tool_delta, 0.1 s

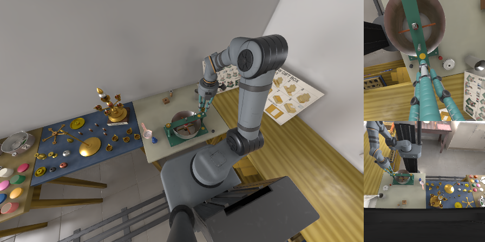R 135 610 477, -1 100 -4, -79 2 61, 28. Base. Head -22 58. Camera 824, 0 85 53, 100 0 0

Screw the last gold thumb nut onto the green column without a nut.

R500500501500500499486 B500500500 E501499
